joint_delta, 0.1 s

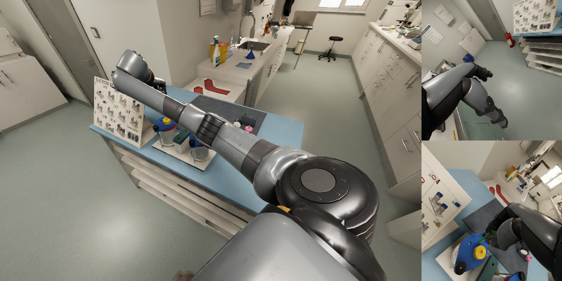R joints 66 23 -29 55 11 -97 71, 760 -245 261, 0 -1 -100, 63 -78 1, 6, tips 16 34 123, 24 56 125, 6 57 124, -14 43 56. L joints -24 71 65 127 90 -97 16, 371 482 403, 0 0 -100, -100 0 0, 96, tips 17 13 122, 29 -106 123, 6 -107 125, -18 -107 121. Torso joints 731. Base. Head -38 45. Camera 115 -49 629, 56 -44 -71, -62 -79 0

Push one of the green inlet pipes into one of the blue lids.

R502483492475496517518494t504524490i499486494m500488494r500500500 L500500501501501499501500 B500500500 E500500
